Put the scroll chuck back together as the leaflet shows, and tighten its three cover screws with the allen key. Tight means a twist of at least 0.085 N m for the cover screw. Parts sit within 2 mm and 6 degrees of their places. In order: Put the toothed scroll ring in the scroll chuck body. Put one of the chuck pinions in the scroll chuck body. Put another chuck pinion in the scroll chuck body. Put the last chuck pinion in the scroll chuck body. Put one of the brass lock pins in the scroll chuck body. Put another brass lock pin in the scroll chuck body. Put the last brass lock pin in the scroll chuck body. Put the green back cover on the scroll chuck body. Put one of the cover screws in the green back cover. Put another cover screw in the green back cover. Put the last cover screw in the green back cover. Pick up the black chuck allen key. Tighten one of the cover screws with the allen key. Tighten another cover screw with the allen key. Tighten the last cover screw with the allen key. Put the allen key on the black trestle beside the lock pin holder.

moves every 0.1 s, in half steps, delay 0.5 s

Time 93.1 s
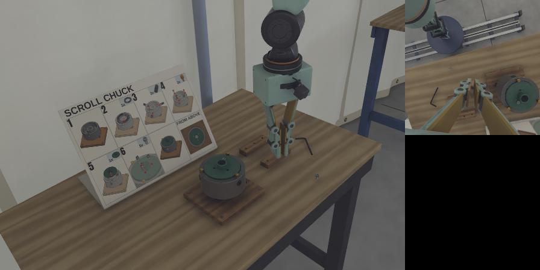C534 R538649452502600501408502462008e580456433

R451506479496484505500
R473510489
R491508495499496504500
R500502500500498503500
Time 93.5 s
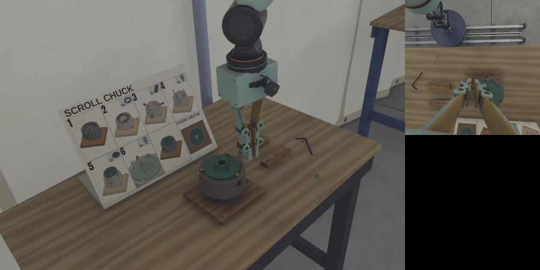C534 R518643444502600501419502441008e574458425

hold
hold
hold
hold
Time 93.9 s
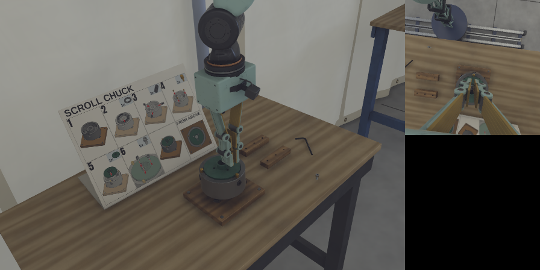C534 R509644440501600500425501434008e571461424

R500508500
R500516500
R498524499
R500524500
R500522500
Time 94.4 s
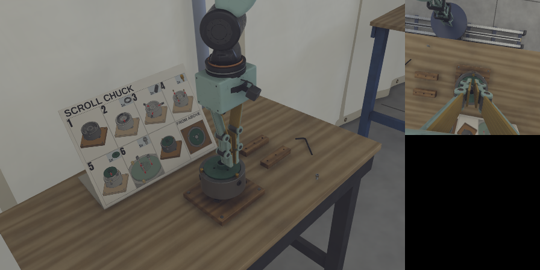C534 R509644440500600500425500433008e571460424

R500518500
R500514500
R500508500
R500504500
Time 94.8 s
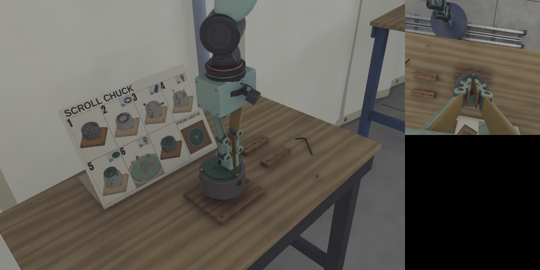C534 R509648440500600500425500433008e568463424

hold
hold
R501502498498500499515
R501502498500500500509
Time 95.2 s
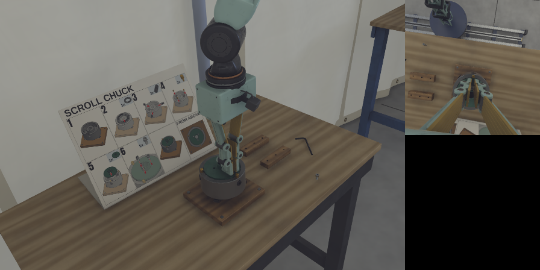C534 R509651440500600500425500433008e566465425

hold
hold
R501500498498500499500
hold
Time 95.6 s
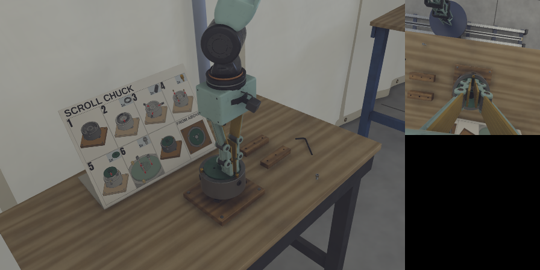C534 R509652440500600500425500433008e566465425

hold
hold
hold
hold
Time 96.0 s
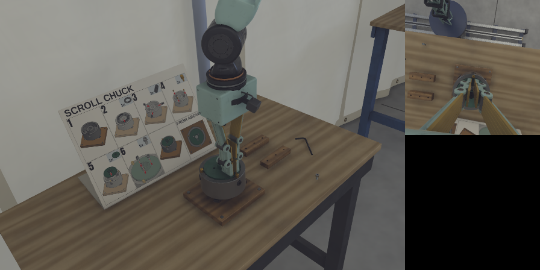C534 R509652440500600501425500433008e566465425

R503482502500502500500
R513466506498506499500
R544468512494516498500
R574488523490526497508
R596506530488532496500
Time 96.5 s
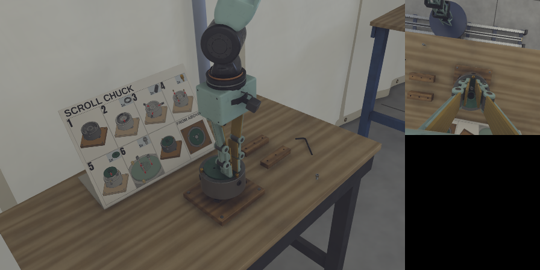C534 R509652440500600500425500433017e566465425

R605512532488534496500
R606520530488534496500
R605524532488536493500
R606530530488536493500
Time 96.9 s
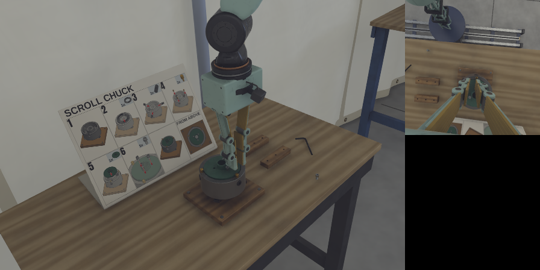C534 R517647442501600497419499442017e573460428

R602534529488534493500
R603538528488534493500
R599540527489534491500
R588544524491532493500
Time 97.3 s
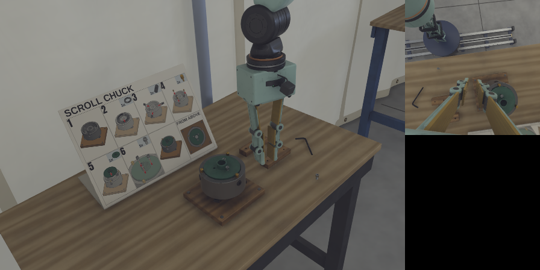C534 R539650449500599488407496464025e580458439

R575544518492526494500
R553540511495520493500
R535532505497514495500
R514520501
